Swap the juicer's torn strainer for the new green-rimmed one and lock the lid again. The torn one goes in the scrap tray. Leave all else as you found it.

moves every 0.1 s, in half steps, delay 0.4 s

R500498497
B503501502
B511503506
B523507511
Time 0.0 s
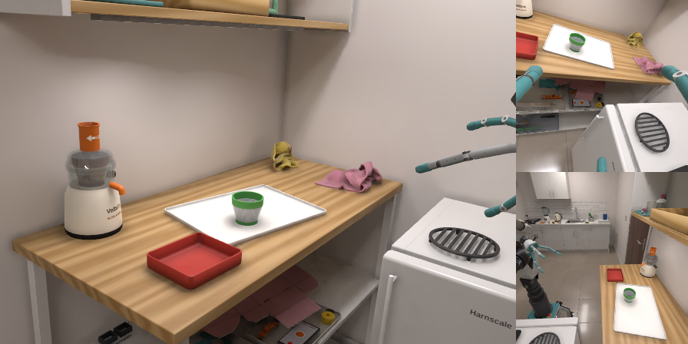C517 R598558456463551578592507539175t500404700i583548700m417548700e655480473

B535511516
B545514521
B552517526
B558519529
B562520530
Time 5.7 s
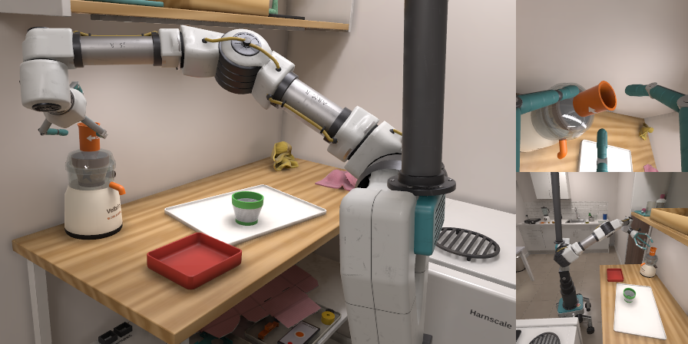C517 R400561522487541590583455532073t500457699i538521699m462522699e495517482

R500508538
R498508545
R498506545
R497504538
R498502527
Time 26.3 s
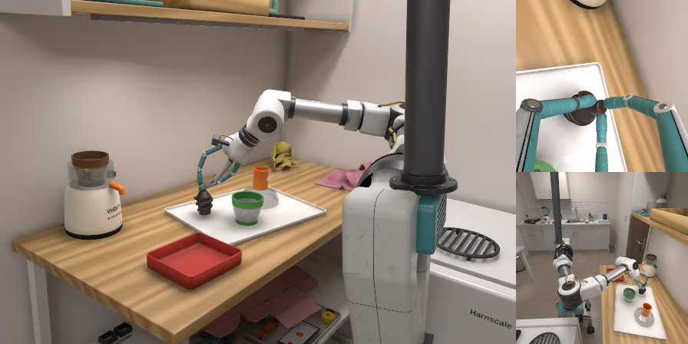C517 R468610564441575531507467594014t500484699i507504697m486507699e599556545

Rt500498500i502501500m498501500
Rt500494500i507504501m495503500
Rt500491500i513508502m492505500
R500498497i514509502
Ri507505501
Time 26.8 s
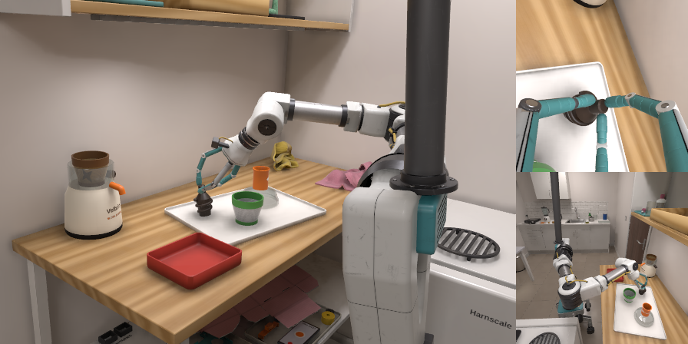C517 R467611564441575531507467594020t500482699i511506697m484509699e599556545

hold
Ri500499500
hold
hold
hold
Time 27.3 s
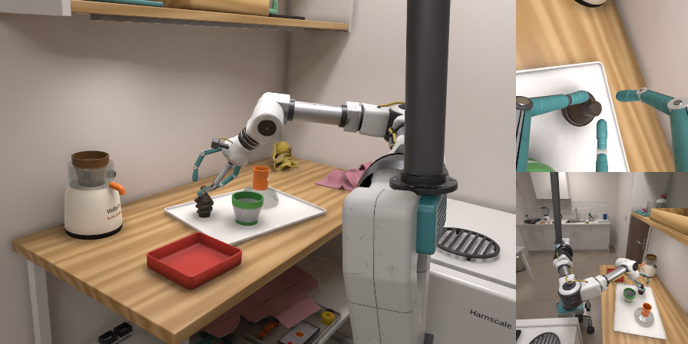C517 R467611564441575530507467594043t500473699i524515699m476514699e599556545

hold
R502484496
R503470495
R499448493e502488499
R494432489500498500500t500496500i503502500m497502500e496482498
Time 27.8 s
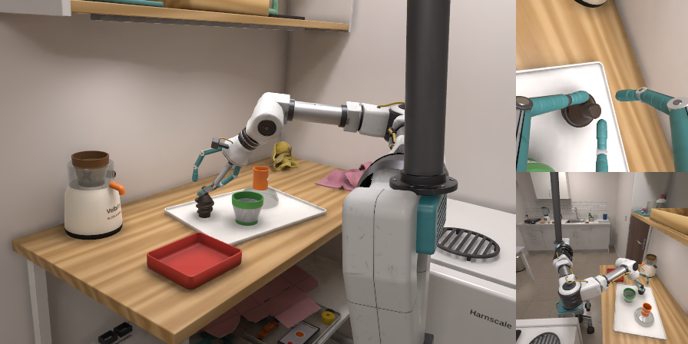C517 R467611564441575530507467594043t500473699i525514699m476514699e599556545

R471428480501494502500t500490500i507505500m492505500e476470502
R448436470502490503500t500486500i512507500m488507500
R419444460502486506500t500484500i514508500m486508500
R402448451503484507500t500484500i515508500m485509500
R392448448503482507500t500484500i515509500m485509500
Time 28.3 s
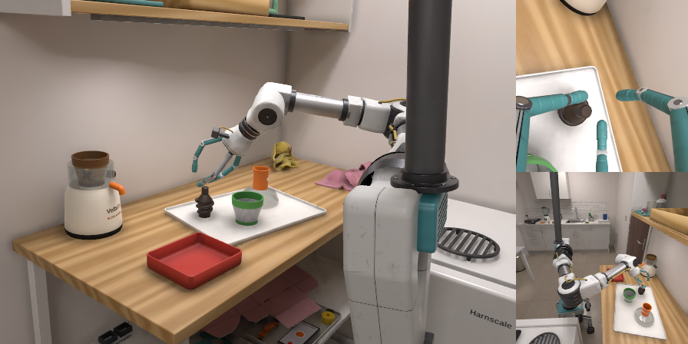C517 R466601563441575530506467594051t500468699i528516699m472516699e598552545

R389450448503480507500t500484500i515509500m485509500e413460500
R389450448503480507500t500488500i511507500m489506500e415462496
R391450447503482510500e414464492
R391450447503482510500
R389450448503482510500
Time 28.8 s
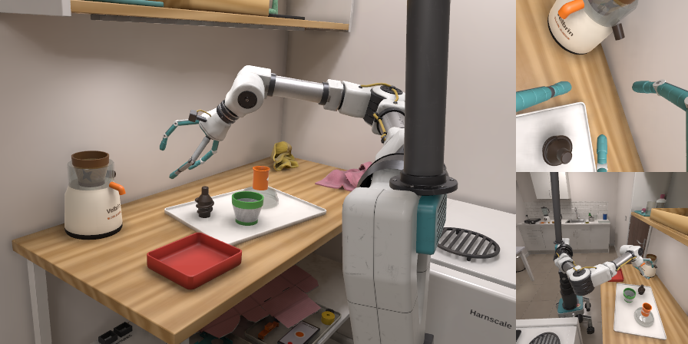C517 R445590553434572524496465594106t500440699i552530699m448530700e581543546

R390450449502480509500
R393452450502482509500
R401456453502484509500
R415462458502486509500
R438470468501488507500
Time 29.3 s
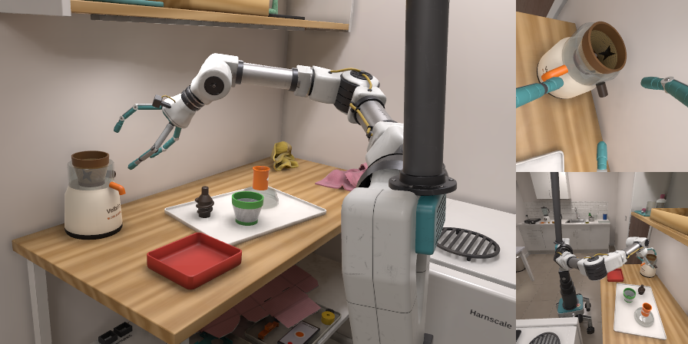C517 R420580542427567515485463591119t500434699i557533699m443533700e561535543

R458478477
R479486486500496503500e479500493
hold
hold
hold
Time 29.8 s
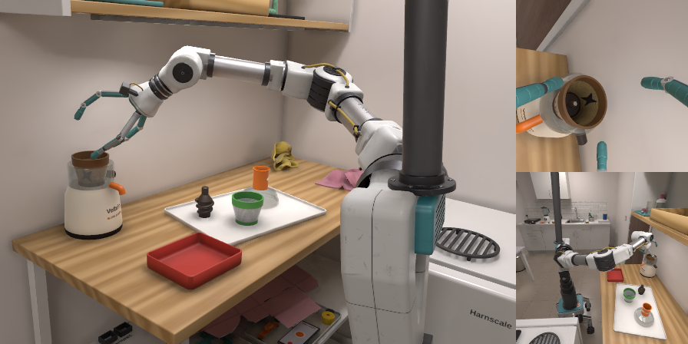C517 R402572534423564508477461589119t500434699i557534699m443533700e546534540

hold
R496502498
R487508500
R480520501
R477528500
R482530499
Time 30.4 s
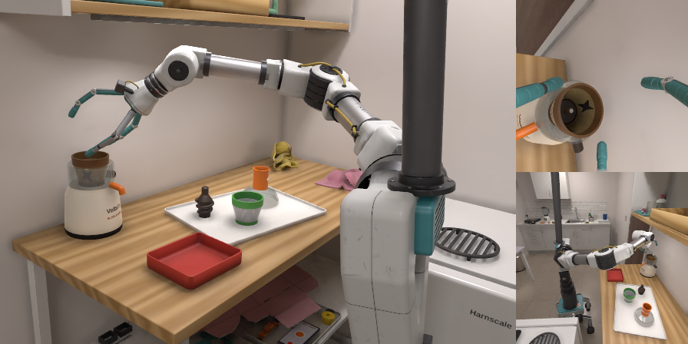C517 R401572534423563507477461589119t500434699i557534699m443533700e545534539

R490526498t500504500i497498500m502499500
R496516495t500509500i492495500m507496500
R501510494t500513500i489493500m510494500
R502502496t500513500i489493500m510494500
Rt500503500i490494500m502499500
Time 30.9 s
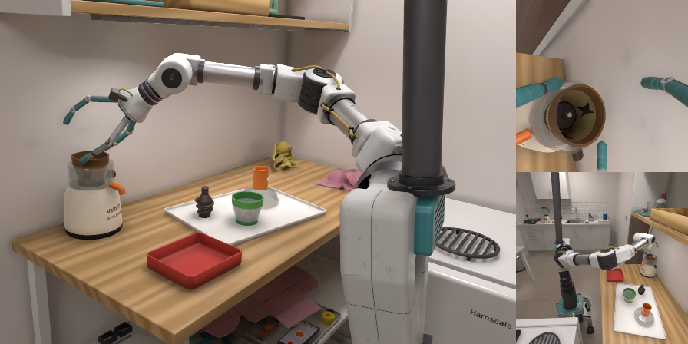C517 R397577535423563507477461589118t500435699i557533699m443533700e541536539

Rt500503500i497498500m505496500
Rt500507500i494497500m511492500
Rt500510500i493496500m513490500
Rt500513499i491495499m515489499
Rt500513499
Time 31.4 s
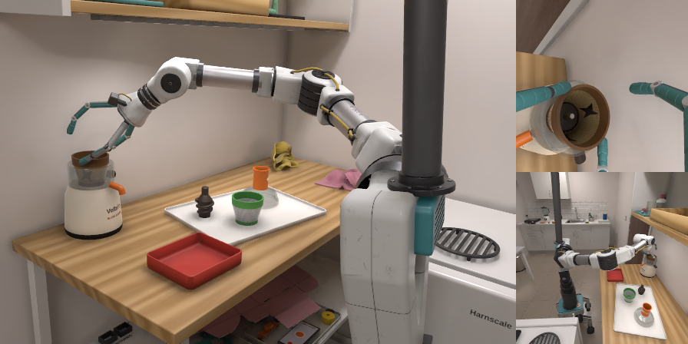C517 R397579534423563507477461589094t500445699i542524699m450530700e541537539

Rm513488498
R500486497m512486499
R502470499
R502446496
R503428495
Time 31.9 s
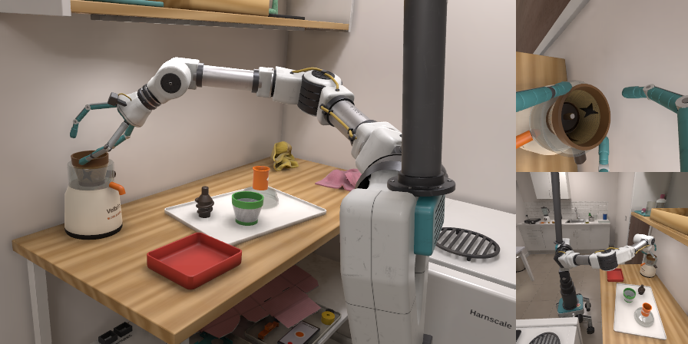C517 R397579534423563507477461589085t500447699i533519698m453530700e541537539

R510422490
R519426485e511472494
R539446469500498500500m511485498e532474502
R561464454500496500500
R584478438500494500500
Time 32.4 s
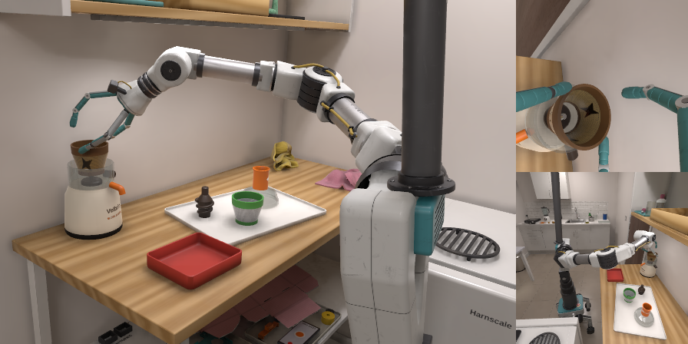C517 R397568534423563507477461589085t500447699i532519698m453530700e541534538

R596486428500492500500
R604494425500492500500
R605502423500490500500
R606512425500490500500e583516518
R606522428499488498500e585520517
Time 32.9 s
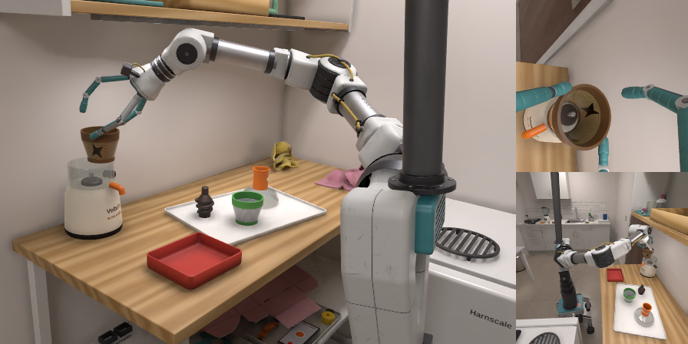C517 R410561525422563505475461588085t500447699i532519698m453530699e552529540

R604534432500486497500
R602544436500486497500
R601554440500484497500m511484499
R597564442499484498500
R592572449499482498500
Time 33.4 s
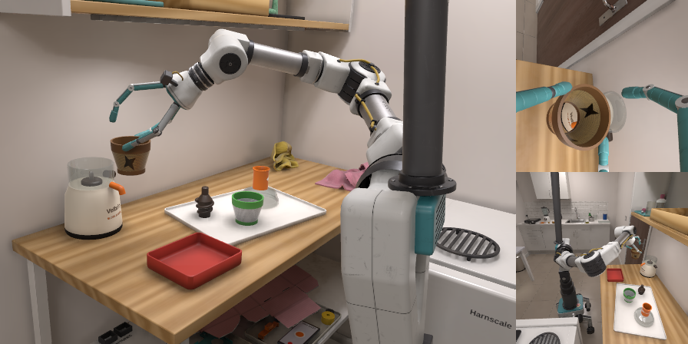C517 R433564509422562499468461586085t500447699i532519698m453530699e570532543

R588578453500482500500
R583584457502482499500
R580588459502482499500
R568588466499484498500
R553586473499488498500
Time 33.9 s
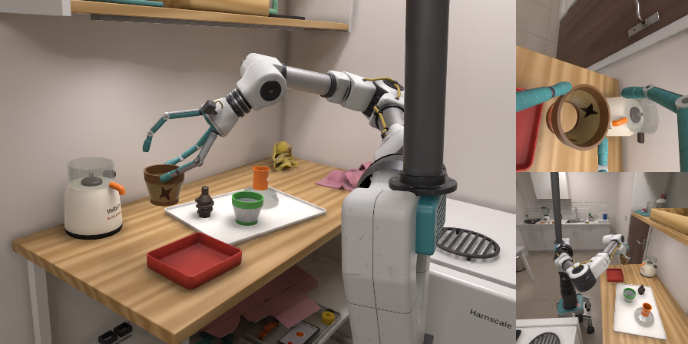C517 R454579497422562490458461582085t500447699i532519698m452529699e587544546

R532580482
R517576489
R508566494
R503552495e507510499
R502536496500498500500e504504499
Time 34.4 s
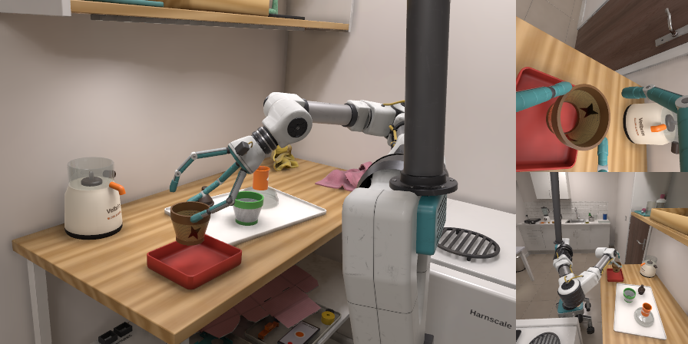C517 R467598490424562482450461577085t500447699i532519698m452529699e600556545

R499524496t500509500m509489500
R500512497t500503500m503496500
R500504497t500499500i501500500m499500500
Rt500498500i501501500m499500500
Rt500498500i502501500m498500500
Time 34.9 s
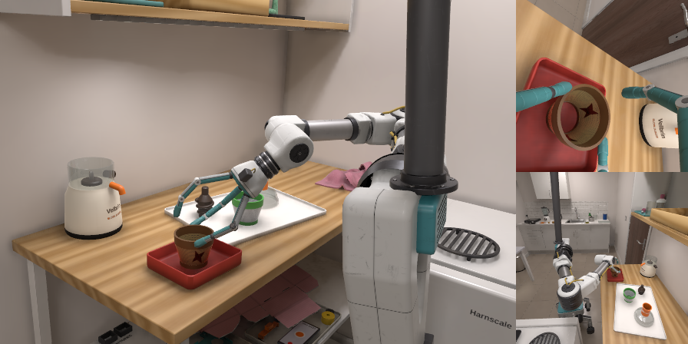C517 R468609489424563481449461577085t500447699i532519698m452530699e601558545

Rt500498500i503502500m498500500
Rt500495500i507504500m495502500
Rt500490500i516509501m491504500
Rt500489500i521512501m489505500
Rt500494500m494502500
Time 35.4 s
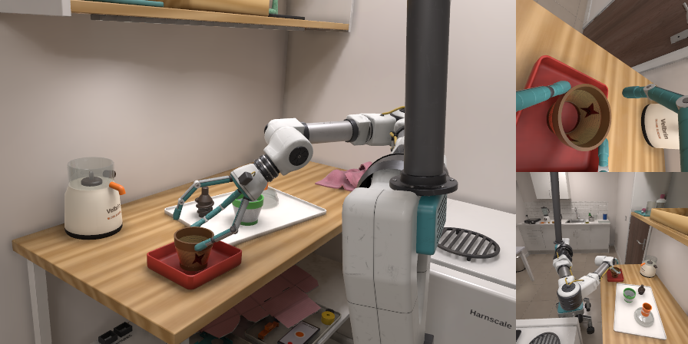C517 R468610489424563481449461577090t500444699i534520698m450531699e601558545

Rm499500500
Rm502498500
Rm503498500
hold
hold
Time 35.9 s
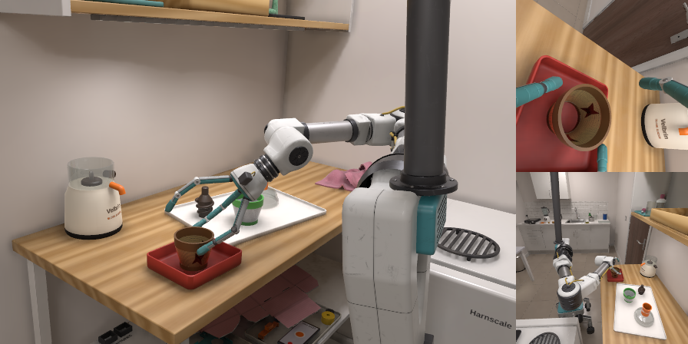C517 R468610489424563481449461577122t500433699i557533699m440535699e601558545

R502486496
R503474498
R506454501500502500500
R512442508500504500500
R521442527500510500500
R532454546500518500500
R542468569500526500500
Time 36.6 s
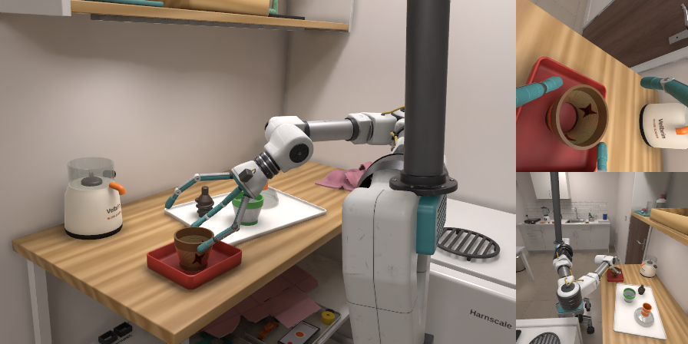C517 R469606490424563481449461577121t500433699i557533699m442534699e602558544

R549478587500532500500
R553486598502538499500
R554492603502540499500e577556462
R555496604502540499500
R555500604500538500500
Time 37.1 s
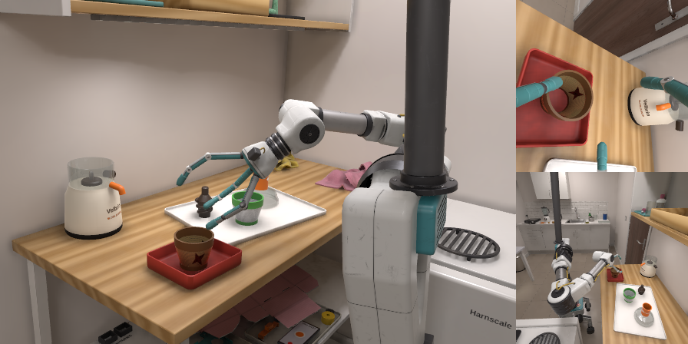C517 R475597502422563492460461583121t500433699i557533699m442534699e613563540

R555504604500540500500
R555508604500540500500e554544459
R554512603502540499500e542538463
R553514601502538499500e537538466
R547514591502534499500
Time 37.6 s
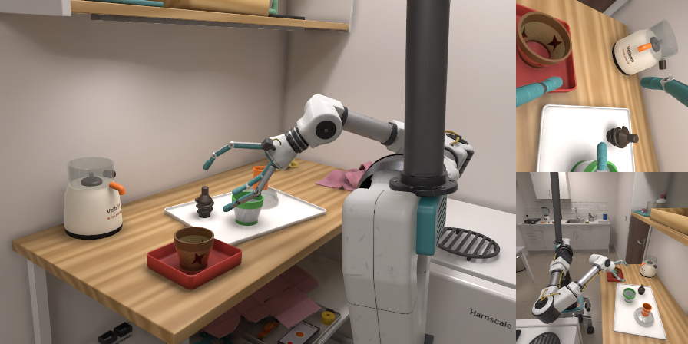C517 R488597527423563515486461591121t500433699i557533699m442534699e627573532

R540514578500530500500
R528512557500522500500
R520508538502516499500
R512502518
hold
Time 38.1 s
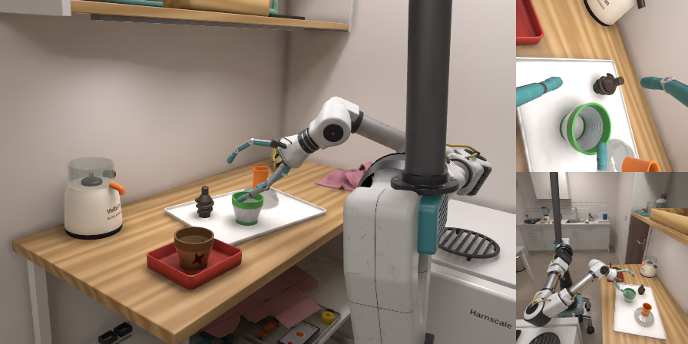C517 R498600548430563533508461592121t500433699i557533699m442534699e634579526

R502498499
hold
hold
hold
hold
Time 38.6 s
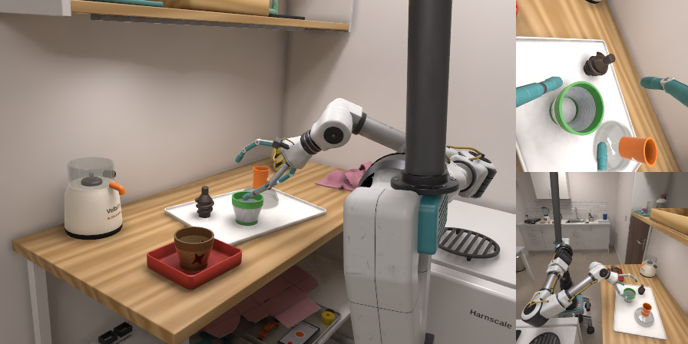C517 R502602555433563540517461591121t500433699i557533699m442534699e636580524

hold
R498496497
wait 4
R494502499
R488508504
R480520511
R477528513e492496509
R481530508e492500506
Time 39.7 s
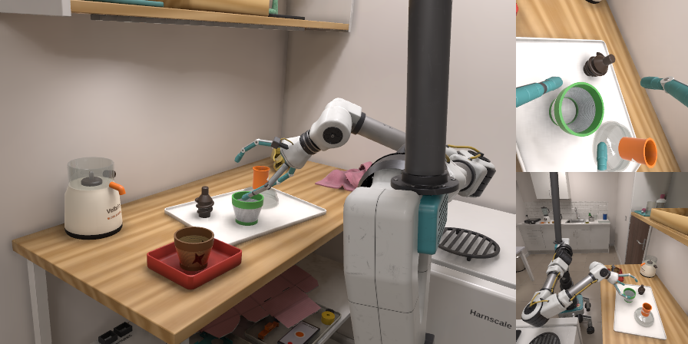C517 R501602555433563539517461591121t500433699i557533699m442534699e635579525

R490526503t500504500i497498500m502498500
R496516501t500510500i492495500m507496500
R500510497t500513500i489494500m511494500
R500504497t500513500i489494500m511494500
Rt500504500i490495500m511494500
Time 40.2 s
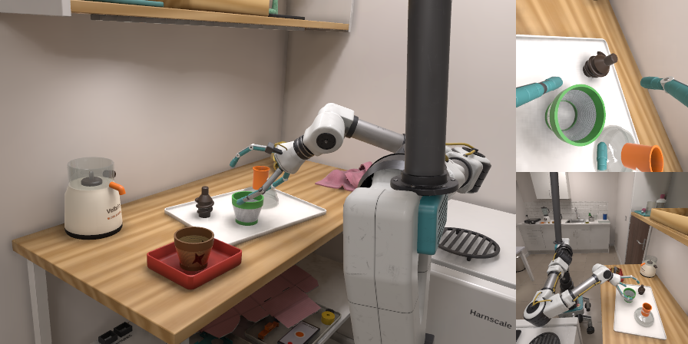C517 R497607558433563539517461591120t500433699i557533699m442534699e633578527

Rt500503500i497499500m504496500
Rt500507500i495497500m508492500
Rt500511499i493495499m510489499
hold
Rt500513500i493496500m513487499
